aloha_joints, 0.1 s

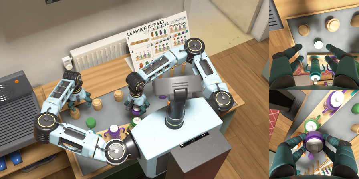R joints 101 15 -95 114 -81 85 -117, 324 22 210, 0 -1 -100, 82 58 -1, 38, tips 19 -27 130, 19 27 131, -19 28 131, -19 -27 131. L joints 111 51 -120 96 -78 76 -60, 501 262 175, 0 0 -100, -17 -99 0, 60, tips 19 38 131, 19 -39 131, -19 -38 131, -19 38 131. Torso joints 623. Base. Camera -359 343 1403, 54 -25 -81, -45 -89 -3
[1.935, 0.884, -2.091, 1.676, -1.362, 1.320, -1.039, 0.54, 0.019, 0.038, 0.131, 0.019, -0.039, 0.131, -0.019, -0.038, 0.131, -0.019, 0.038, 0.131, 1.757, 0.262, -1.656, 1.996, -1.420, 1.477, -2.039, 0.34, 0.019, -0.027, 0.130, 0.019, 0.027, 0.131, -0.019, 0.028, 0.131, -0.019, -0.027, 0.131, 0.623, 0.000, 0.000, 0.000]

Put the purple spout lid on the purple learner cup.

[1.936, 0.884, -2.092, 1.678, -1.366, 1.318, -1.034, 0.54, 0.019, 0.039, 0.131, 0.019, -0.039, 0.131, -0.019, -0.038, 0.131, -0.019, 0.038, 0.131, 1.741, 0.016, -1.633, 1.765, -1.415, 1.487, -2.282, 0.21, 0.019, -0.006, 0.123, 0.019, -0.005, 0.117, -0.019, -0.006, 0.117, -0.019, 0.005, 0.117, 0.623, 0.000, 0.000, 0.000]
